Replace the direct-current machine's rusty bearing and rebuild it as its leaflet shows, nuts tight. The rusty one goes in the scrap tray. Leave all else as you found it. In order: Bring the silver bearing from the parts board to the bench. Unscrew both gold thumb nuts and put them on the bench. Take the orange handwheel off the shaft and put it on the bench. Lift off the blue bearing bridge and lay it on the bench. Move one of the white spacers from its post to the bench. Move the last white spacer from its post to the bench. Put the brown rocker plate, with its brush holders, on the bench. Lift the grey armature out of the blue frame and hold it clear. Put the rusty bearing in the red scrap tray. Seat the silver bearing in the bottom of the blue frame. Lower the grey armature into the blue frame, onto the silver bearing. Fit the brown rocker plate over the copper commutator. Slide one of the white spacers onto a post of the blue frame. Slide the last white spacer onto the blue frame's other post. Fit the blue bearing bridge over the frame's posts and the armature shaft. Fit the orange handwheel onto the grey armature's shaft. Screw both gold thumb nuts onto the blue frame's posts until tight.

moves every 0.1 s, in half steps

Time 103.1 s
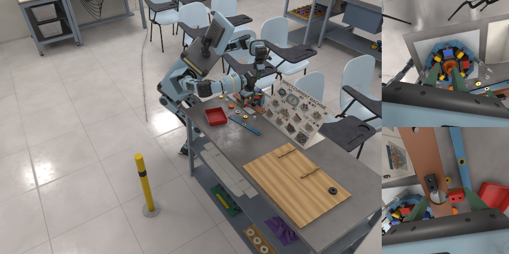C542 R581814656500600500420500440085e505767640 L608801718500600500513500401030e593763791

R477530405500494500500e465524475 L449504449
R477532403500494500500e466526477 L463510464
R477530405500494498500e471524480 L479516480
R475532405500494500500e473524484 L492520494
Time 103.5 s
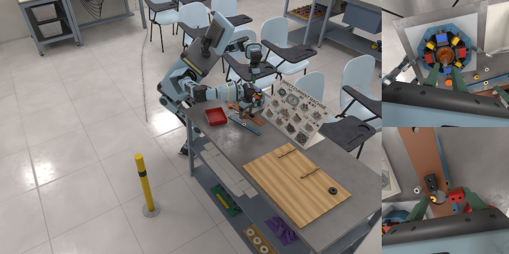C542 R575822632500600500423500436085e498772635 L597803708500600500513500401030e589763783

R475532405500496500500e482526486 L500514500
R478536407500496500500e489522490
R480546416498494500500
R484556432498494499500
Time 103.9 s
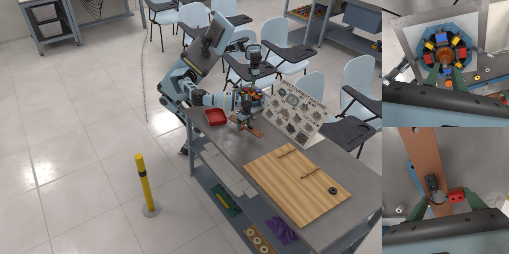C542 R569831612499600500426500433085e495777632 L597804708500600500513500401030e589763784

R490556457
R495548481
R499534494500500500500
R500524500
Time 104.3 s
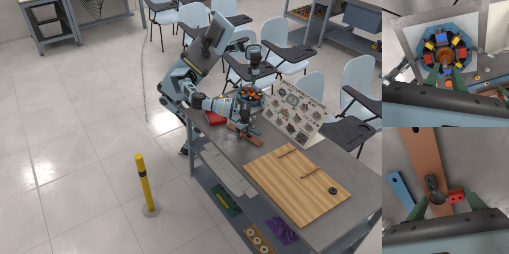C542 R568842606500600500427500432085e495783631 L597804708500600500513500401030e589764784

hold
R500504500500500500514
R500500500
hold
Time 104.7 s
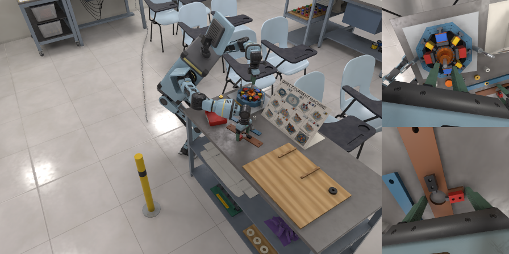C542 R568844606500600500427500432099e495783631 L597804708500600500513500401030e589764784

hold
hold
hold
L498512499
L498526499
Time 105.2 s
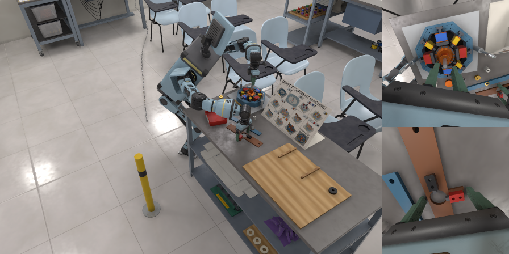C542 R568844606500600500427500432099e495783631 L597806708500600500513500401030e589764784

L500542500
L500552500
L500546500
R500498500 L500530498
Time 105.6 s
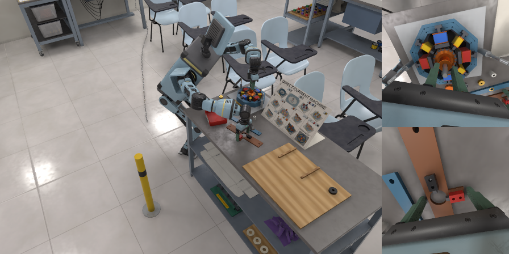C542 R568844606500600500427500432099e495783631 L597816708500600500513500401030e592769784

R500488500 L500516500
R500474500 L500504500500500500470
R501458504
R503450514500500500460
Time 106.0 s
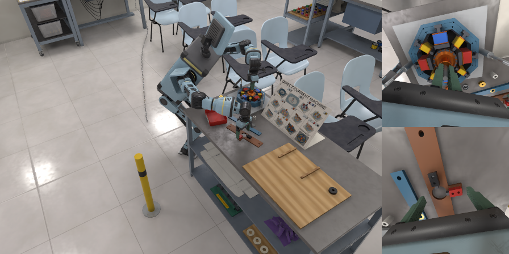C542 R568837606500600500427500432098e495781631 L597817708500600500513500401012e592770784

R511458536500502500460 L500488500
R517474562500504500460 L500474498
R522480583500504500465e508480506 L498450500
R525480595500506500500e517476510 L498430500
